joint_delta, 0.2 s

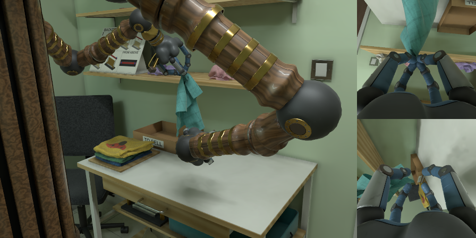R joints 74 58 -147 118 -55 -45 -27, 558 -105 189, 84 44 -33, -54 59 -59, 48, tips 0 -34 179, 34 0 179, 0 34 179, -34 0 179. L joints 38 58 -86 134 22 -101 31, 651 32 459, 70 -10 -70, -48 67 -57, 3, tips 0 14 175, 11 -1 172, 0 -9 172, -9 2 172. Torso joints 522. Base. Camera -357 -725 617, 76 59 -28, 61 -79 -4

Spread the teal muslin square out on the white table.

R501491501491470506504501t500499500i500500500r500500500 L498477522492498496536497t500486491i480501486m501520486r519498487
